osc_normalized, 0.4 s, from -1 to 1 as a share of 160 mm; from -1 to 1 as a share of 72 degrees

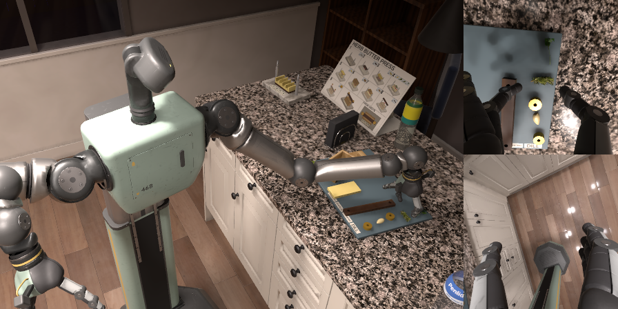R 380 -385 340, 43 8 -90, -38 -89 -26, 126, tips 0 -75 145, 23 74 147, 0 74 147, -23 74 147. L 494 749 69, 7 17 -98, 95 -32 1, 61, tips 0 40 145, 23 -103 129, 0 -38 147, -23 -103 129. Base. Camera 978 -415 1187, -61 48 -63, 61 80 1

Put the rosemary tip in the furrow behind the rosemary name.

[0.000, 0.000, 0.000, 0.000, 0.000, 0.000, -1.00, 0.000, 0.000, 0.000, 0.000, 0.000, 0.000, 0.000, 0.000, 0.000, 0.000, 0.000, 0.000, 0.025, 0.015, -0.184, -0.002, 0.002, 0.043, 0.03, 0.000, 0.000, 0.000, 0.000, 0.000, 0.000, 0.000, 0.000, 0.000, 0.000, 0.000, 0.000, 0.000, 0.000, 0.000]
